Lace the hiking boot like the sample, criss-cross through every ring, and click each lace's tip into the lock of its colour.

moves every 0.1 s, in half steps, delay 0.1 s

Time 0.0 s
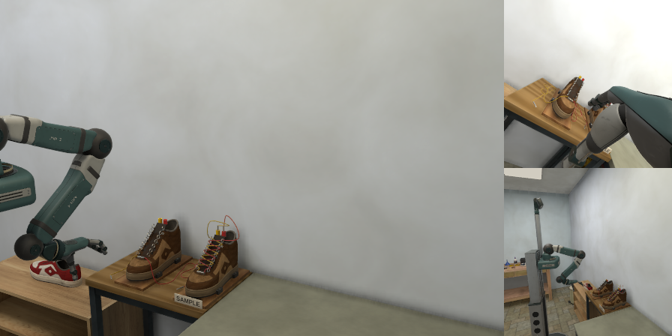C515 R369685632527588539556452568096t515488623i521606624m504606625e380589639

hold
Rm500498500
Ri498500500m500481499
Ri496500500m500456485
Ri495500500m501444462
Rm502457456
Ri498500500m502480467
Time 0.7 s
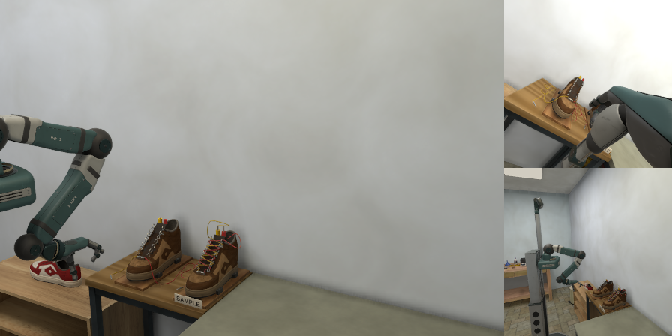C515 R369685632527588539556452568077t515488623i517605624m505554601e380589639

Rm501495486
Rm501498493
Rt500501500i499499500m500500495
R514486516499502503500t500511501i499489501
R532464538498504510500t500514501
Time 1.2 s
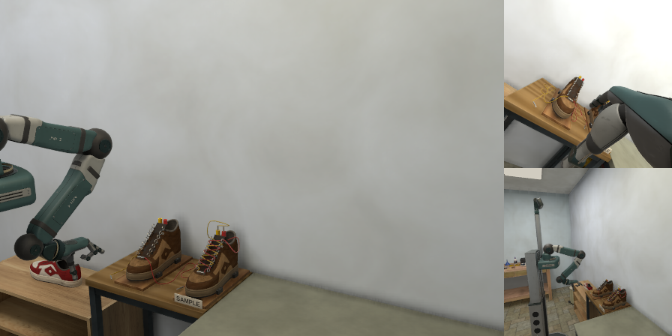C515 R369685633527588539556453568070t515489623i515604624m506543575e380589639

R546450554497506512500t500514499i500485496
R550446558498506514500t500512493i500487489
R550446557496506515500t500513486i501486483
R550446557495506513500t500511484i501489486
R550446557497506512500t501511488i501490493
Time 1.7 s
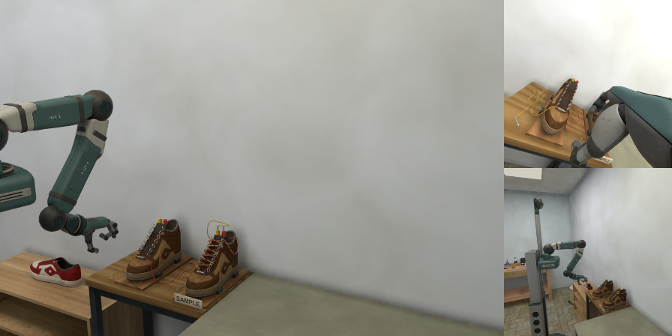C515 R381672647518592535565462566035t516512615i516580612m506543574e382560640

R550446557497508512500t501512494i501490498
R551446556497508512500i501488500
R550446557497506512500t501510499i501488500
R550448557495506513500t501507500i501495500
R550448557495508513500i501496500
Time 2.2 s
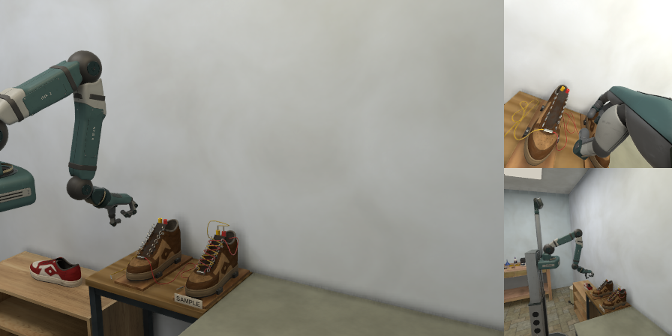C515 R394658663509594532573472562012t517527606i518563608m506543574e378531633

R550446557495508513500t500504500i500499500
R550446557497508512500t500497499i501494498m500500499
R537460543498506510500t500500499i500499500m500500501
R517482519t500502500m500500501
Rt500505498i500497498m500500499
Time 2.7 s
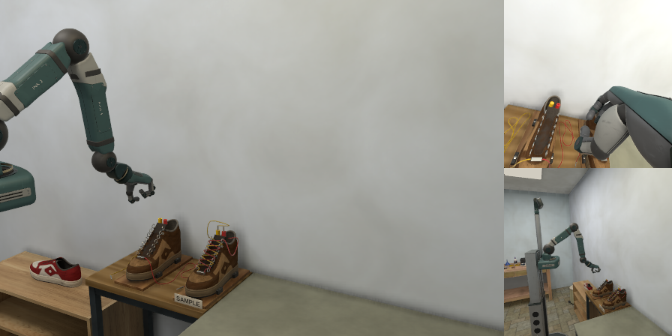C515 R405646676500596528579483559007t517529606i518560607m506543574e372516625

Rt500503500i499500500m500501500
Rt500502499i500497499m500500499
R500504500t500500501i499502501m500500501
R500512500t500500501i500501501e500512500
R500522500e499522498
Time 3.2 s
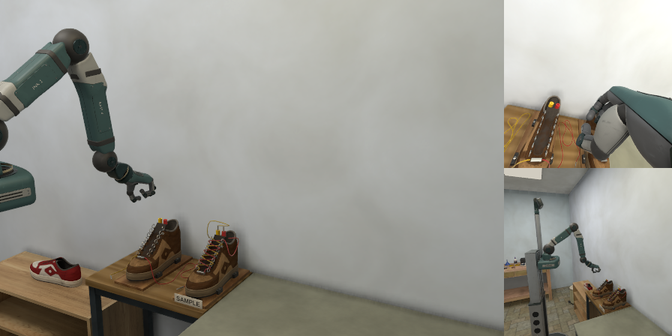C515 R406646676500596529579482559003t517534606i518559607m506543574e372516625

R500534500e499534498
R500542500e500542500
R500550500e503550503
R500552500e504550505
R500548500e503546503
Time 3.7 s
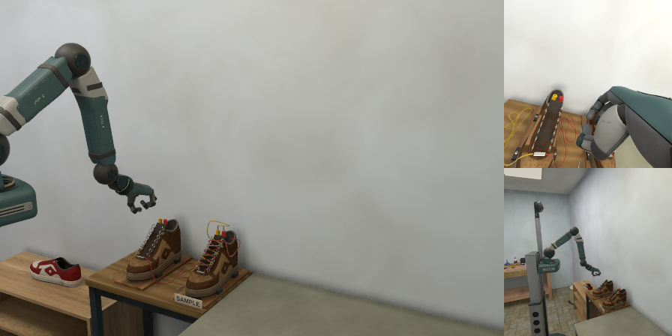C515 R406657676500596529579482559004t517533606i518560608m506543574e372526625

R500542500e500542500
R500542500e500542500
R499542498e500542500
R499540498e499540498
R500540500e499540498
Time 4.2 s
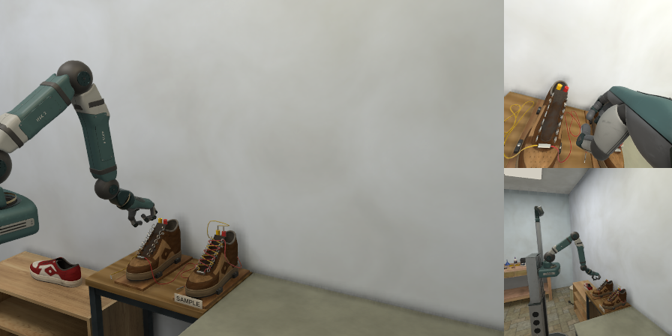C515 R405669676500596529579482559004t517533606i518560608m506543574e372538626

R500540500e500542500
R500542500e500542500
R500542500e500542500
R500542500e500542500
R500542500e500542500
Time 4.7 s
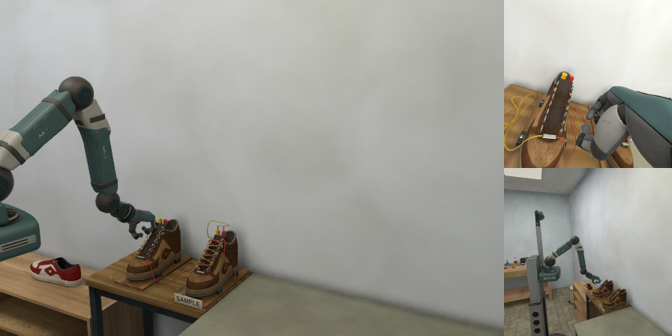C515 R405681676500596529579482559004t517533606i518560608m506543574e372549626

R502540499e499540498
R502540499e499540498
R500540500e499540498
R500536500e497536497
R500524500e495526494
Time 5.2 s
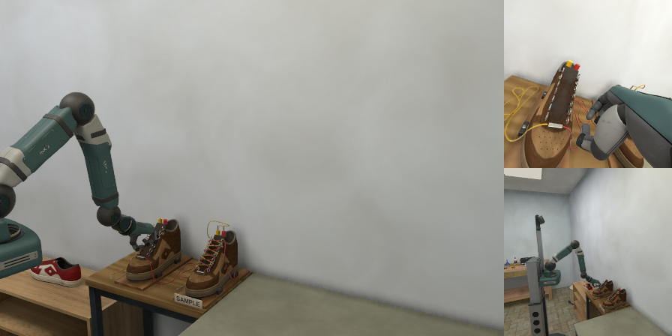C515 R406692676500596529579482559004t517533606i518560608m506543574e372560626

R500512500
hold
hold
hold
hold
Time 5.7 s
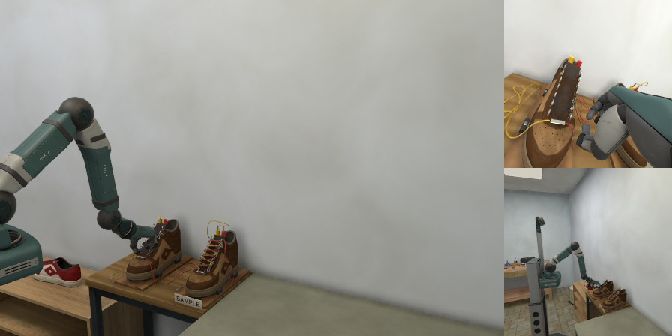C515 R406694676500596528579482559004t517533606i518560608m506543574e372564625

R458500523483476497500t500497500i499503500
R418502546468454492500
R399508554466448493500
R399520548473456499500
R409540532488480508500
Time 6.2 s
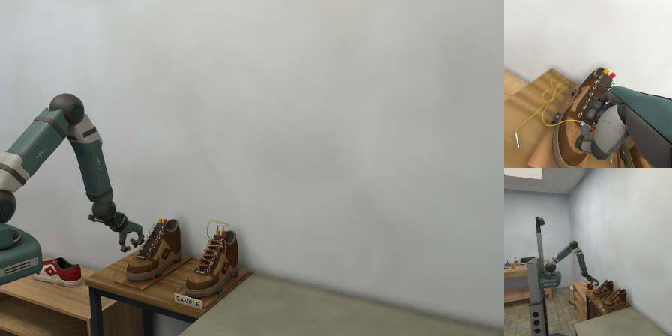C515 R389695684499600509557494582008t517531606i518563608m506543574e364562628

R420558516504504518500
R433568508509514520500
R445570505508516518500
R465564500508512512500
R482558499505506506500
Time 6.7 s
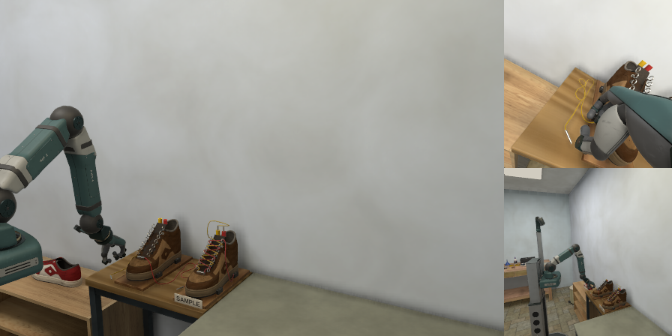C515 R371711687485598511561500580008t517531606i518563608m506543574e358572640

R492552501
R498546501
R500528500
hold
hold
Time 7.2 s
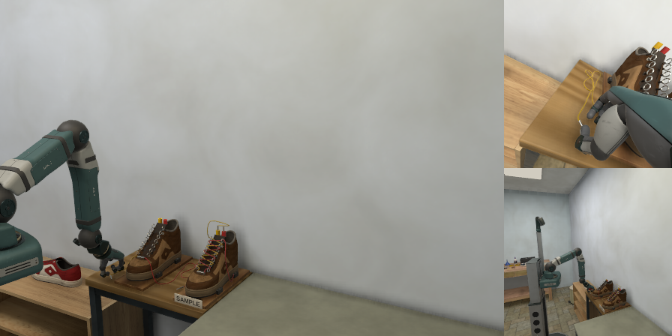C515 R370722687484598513562500579008t517531606i518563608m506543574e360584646

hold
hold
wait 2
R500508500
R500516500
R500520500
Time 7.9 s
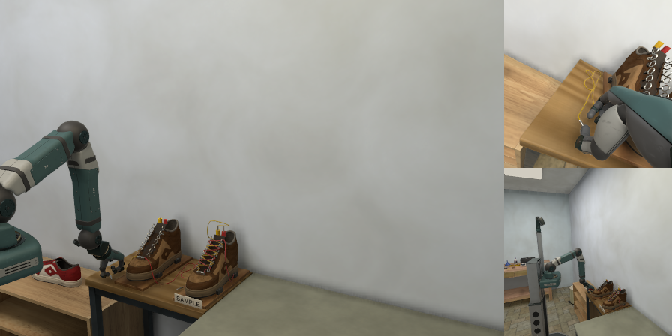C515 R370723687484598513562500579008t517531606i518563608m506543574e360585646

R501520497
R502512499
R500504500
R500504500
Ri500501500
Rt500505500i501495500
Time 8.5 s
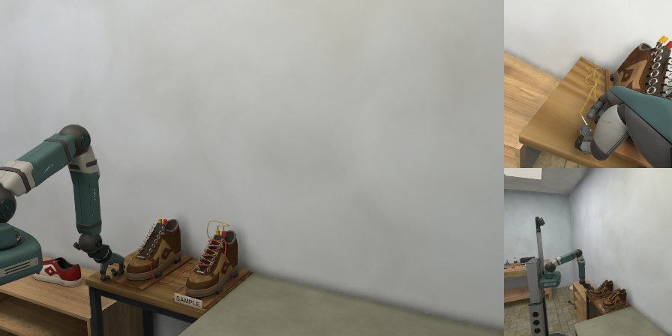C515 R370726687484598513562500579008t518531606i518563608m506543574e360588648

hold
R500506500
Ri500495500
hold
Rt500501501i500496501
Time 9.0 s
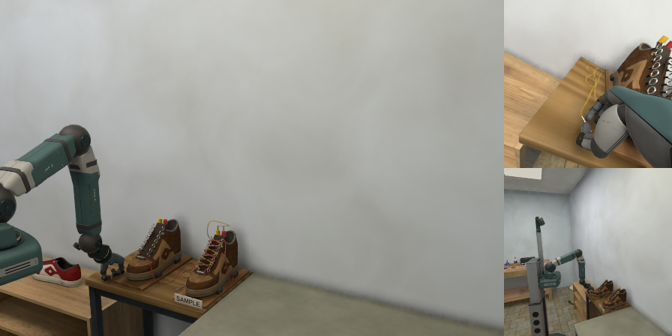C515 R370726687484598513562500579000t518535606i519557607m506543574e360588648

Rt500502501i501496501
Rt500503501i501496501
Ri500496500
Rt500503500
Rt500499500
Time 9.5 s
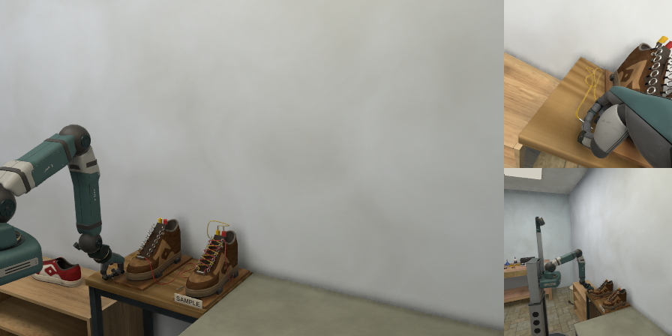C515 R370726687484598513562499579000t518538606i519552608m506543574e360588648

Rt500501499i501497498m500500498
Rt500502499m500500497
Rt500503499i501496498m500500497
Ri500497499m500500497
R497504499497498499500m500500497
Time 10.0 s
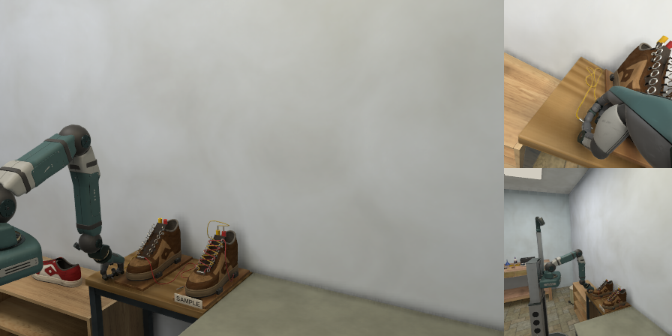C515 R370726687484598513562499579000t518537606i520552607m506543571e360588648

R496496502493482490500
R495490502490466478500m500500497
R491484504488458473500m500500497
R491484504488456473500t500502499i500498499
R487488506488456473500
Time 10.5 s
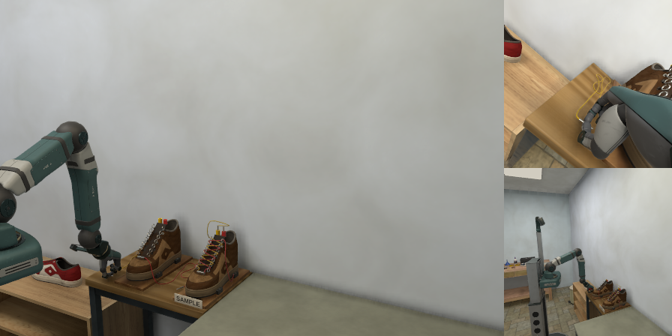C515 R369724688498600503540498592000t518537606i519551608m506544567e358585647

R485494505488456474500m500500501
R482500504488456474500
R479504503488456474500
R480510505490462478500
R484514503494470483500
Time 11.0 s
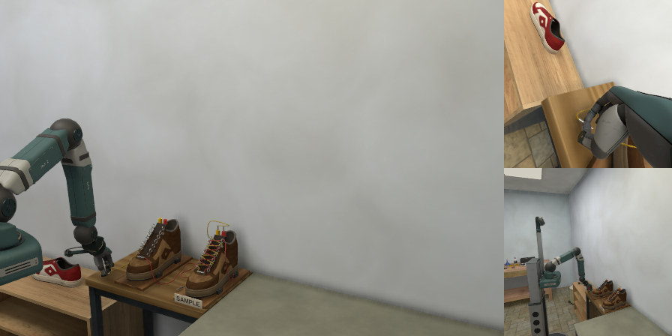C515 R366723688523597497501503600000t518537606i519551608m506543567e354583648

R490510502498482490500
hold
hold
hold
hold
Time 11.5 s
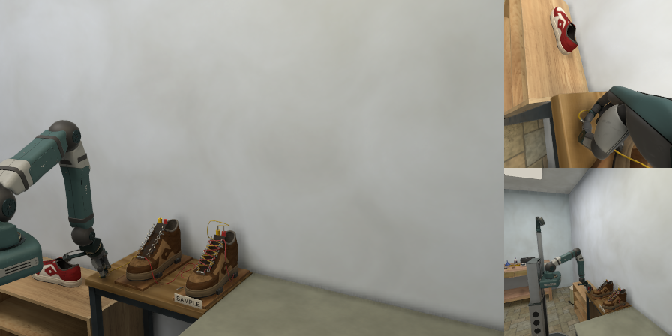C515 R364725689529596498490506599000t517537606i519552608m506543567e352585649

hold
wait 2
Rt500501500i500499499
Rt500500501i500499500
Rt500498500i500502500
Rt500495500i499504500
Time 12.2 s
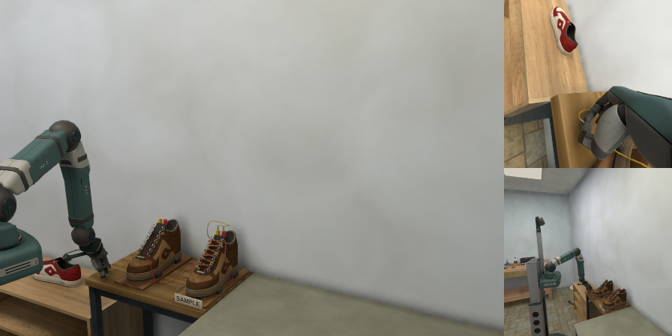C515 R364725689529596498490506599000t517537606i519552608m506543567e352585649

Rt500493501i499510500m500500502
Rt500497500i499508500
Rm500500502
Rt500502500m500500502
Rm500500502
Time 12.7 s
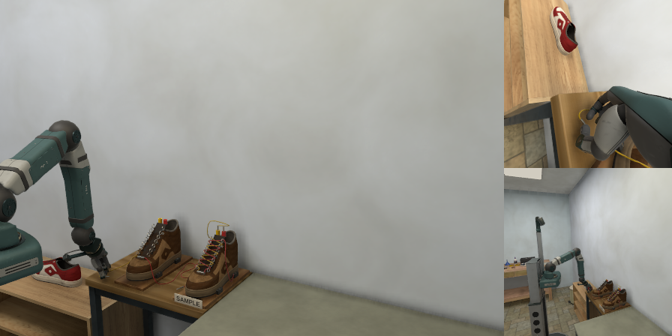C515 R364725689529596498490506599005t517533606i518561608m506543570e352585649

Ri500499499m500500502
R500476500498506505500m500500502
R503432501497516512500m500500502
R504418500496532521500m500500502
R504442498495548533500m500500502
R505470502493560538500
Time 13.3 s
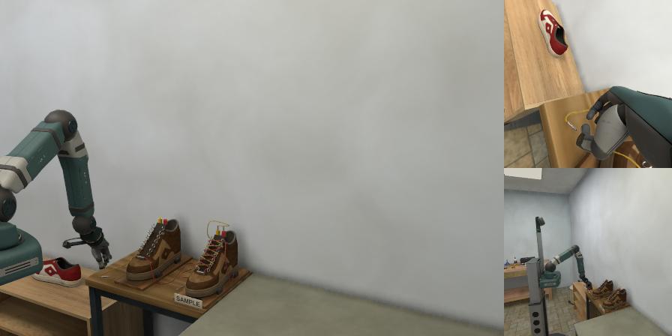C515 R364714689520598493502507600003t517534607i518561608m507543573e351574644

R506482504493564538500
R506486499492564536500
R505488498491566535500
R505492498493566534500
R505494498492568530500
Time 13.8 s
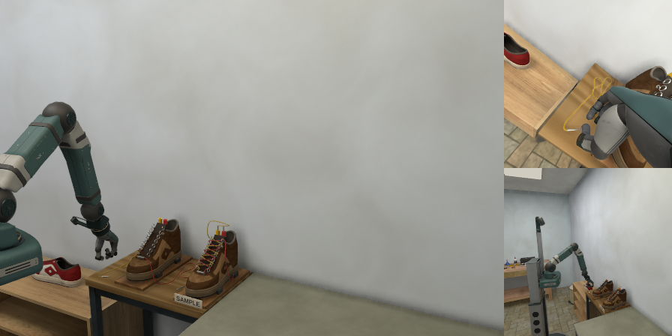C515 R364708688478597487552523582003t517534607i518561607m507543574e353569640

R505494496489568529500
R502496495488568527500
R502496495487570525500
R502498495487570524500
R500498496483570521500
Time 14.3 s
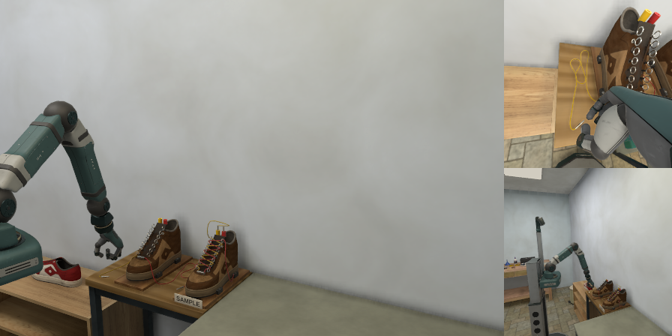C515 R363707688449586503581547534003t517534607i518561607m507543574e354568639

R498500495480570520500
R496500495479570516500
R496502495475570513500
R497502497474568510500
R495504498470568507500
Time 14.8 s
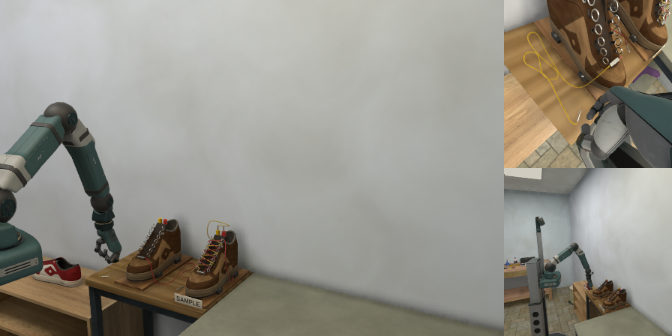C515 R362706687445580523574560470003t517534607i518561607m507543574e354570640

R491504500468568501500
R489506500464566499500
R489508500463564495500
R491510500460562489500
R490512502459560486500
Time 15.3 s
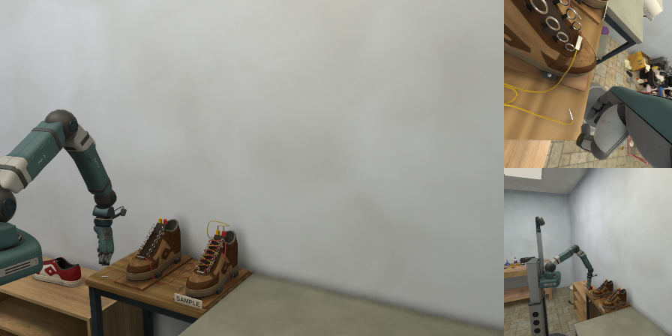C515 R361708687461588528537543418003t517534607i518561607m507543574e352577645

R490516502456558480500
R491528504460552479500
R493540503466542478500
R496548500477528484500
R497552499490512492500
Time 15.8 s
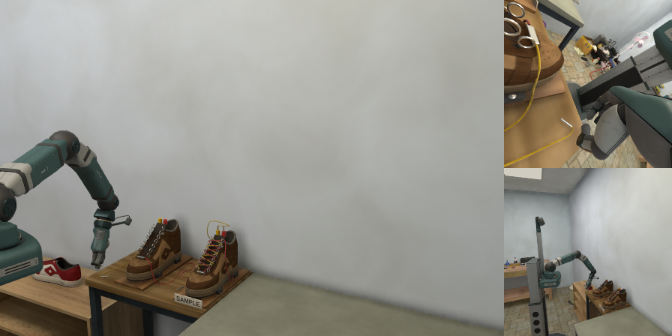C515 R359715687487599506494505400003t517534607i518561607m507543574e349596654

R500540500
R502520499
hold
hold
hold
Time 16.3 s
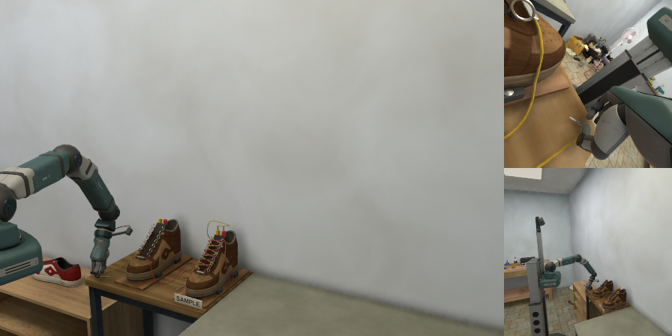C515 R359723687491600502489501401003t517534607i518561607m507543574e349606656

R500498500500500500500
hold
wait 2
R503514501
R504524500
R504518498
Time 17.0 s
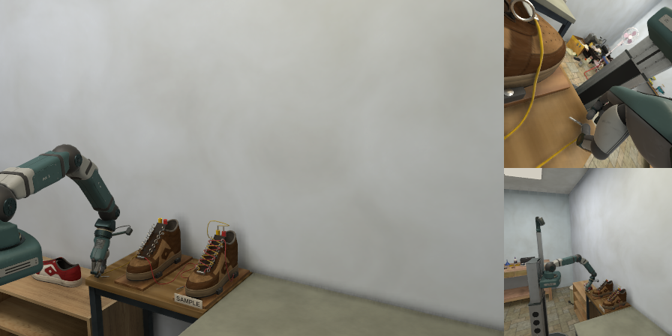C515 R359724687491600502489501401003t517534607i518561607m507543574e349606656

R500506500
Ri500500501
R500502500
hold
Ri500501501
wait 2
Rt500504500i500496501
R502502499
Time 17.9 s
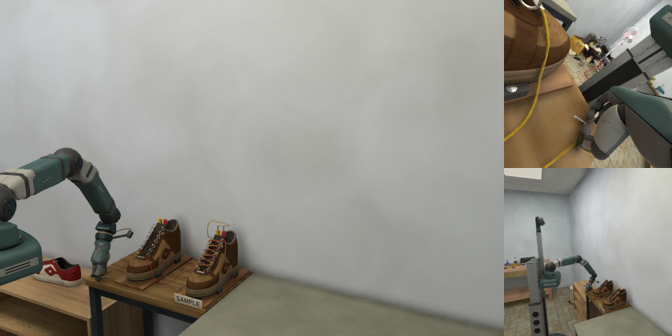C515 R359726687491600502489501401003t517534607i518560607m507543574e349608656

Rt500504500i500495501
Ri500495500
Rt500502500i500495500
Rt500497500i500495500
R501504502500500500500t500500499i500498499
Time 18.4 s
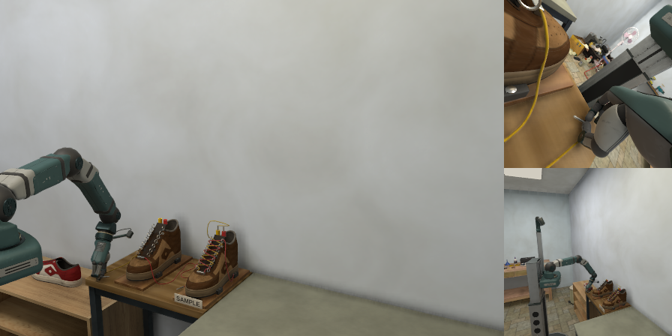C515 R360726687491600502489501401000t517538607i519554608m507543574e350608656

Rt501502498i501497498m500500497
Rt501504498i501497499
R502502499m500500497
Ri500497499m500500497
Rm500500497
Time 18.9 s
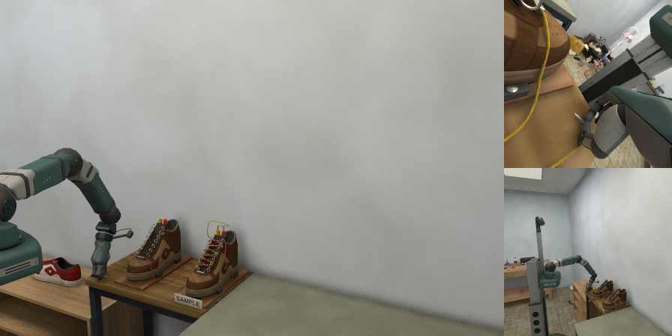C515 R360726687491600502488501401000t518537606i520552607m507543571e350608656

Rm500500497
Rm500500497
R500496500504498500500
R502466499519492503500m500500497
R506432499538482502500
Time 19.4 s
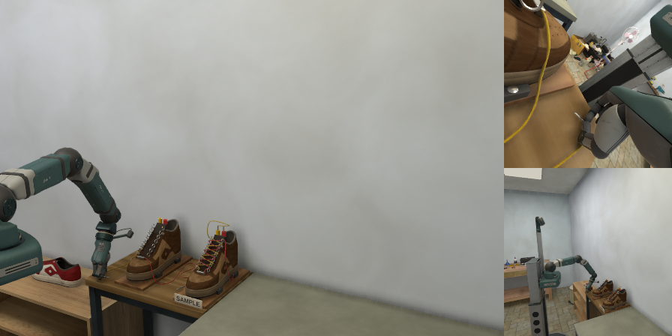C515 R360726687491600503489502401000t518537606i519552607m507543567e350607656

R515430500558472502500
R522446501569464497500t500504498m500501499
R525462506571460492500
R524468509570458484500
R526470508568458476500
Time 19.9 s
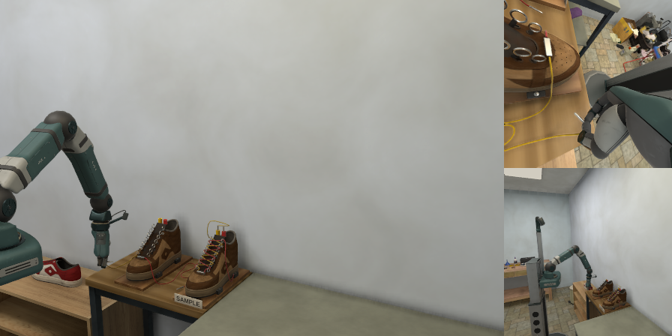C515 R364711690484586549515551416000t518538606i519552608m507544564e351575644

R526470508567460468500
R526472510564462462500
R525472513561464455500
R526474514558466450500
R528472514556470444500
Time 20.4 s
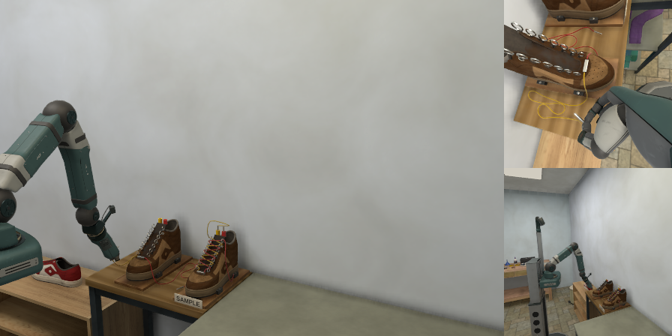C515 R370701694479550584559575470000t518538606i519552608m507544564e354569639

R529474511554476439500
R533476505552482435500
R545480488546492436500
R559488471539502441500
R568496456530512454500
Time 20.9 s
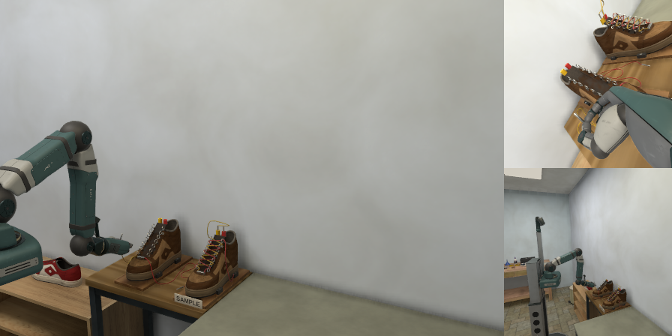C515 R379692696480521596594533513000t518538606i519552608m507544564e364587646

R574502449517518470500
R575508448509520485500
R578512449499520492500
R580524453477518482500
R581538455455514468500
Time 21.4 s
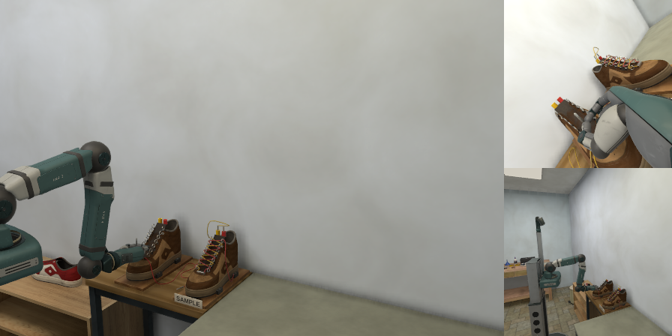C515 R398692683498512599600505502000t518538606i519552608m507544564e378600641

R581546457441508461500
R583546460431502459500
R582526476426494459500
R583502493425486461500
R581484505424480464500
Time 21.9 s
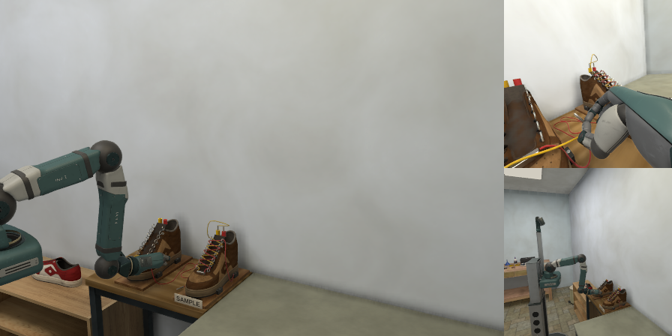C515 R420704673514559579596471504000t518538606i519552608m507544564e389596631

R582474511426476467500
R582470516427470469500
R572472514432468471500
R532484512448470477500
R488496512465474485500
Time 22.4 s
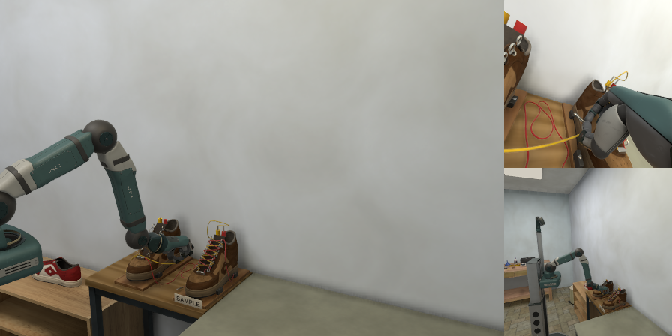C515 R442700675525591532577461550000t518538606i519552608m507544564e388579623

R447508513481480493500
R422514513495484498500
R414514513500486500500
R413512511501486502500
R415500510501486502500
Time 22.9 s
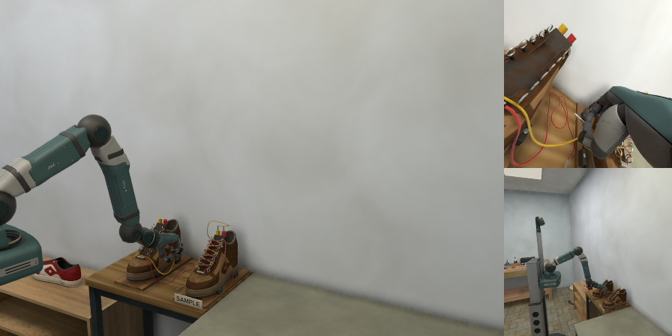C515 R429701677527594522563465569000t518538606i519552608m507544564e383577627

R419490510500486500500
R424486512500486500500
R430486514501488502500
R442496522501488502500
R457504530500488500500
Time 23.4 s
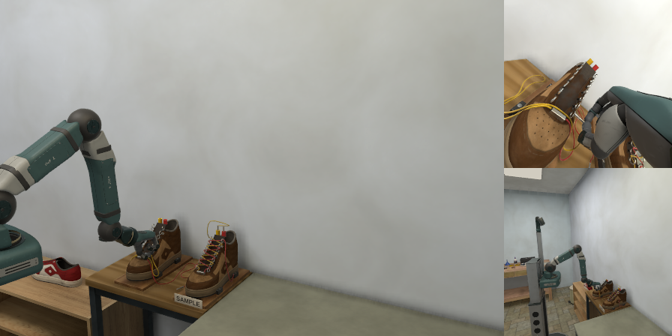C515 R408699680524594525554466577000t518538606i519552608m507544564e374572631

R480512533500492500500
R499512531
R505506520
R503502507
hold
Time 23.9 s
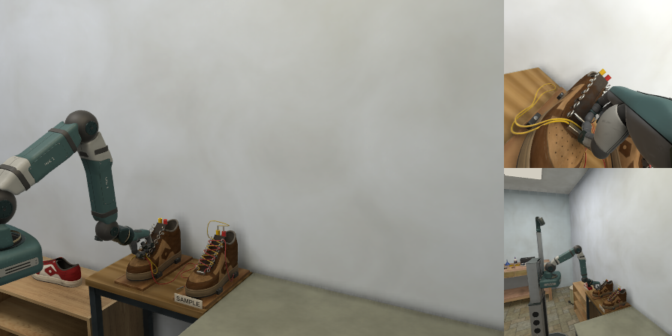C515 R403701687522594527550465580000t518538606i519552608m507544564e371575635

R500500500
hold
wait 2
R494506505495498502500
R485510511492496506500
R481508515494496505500
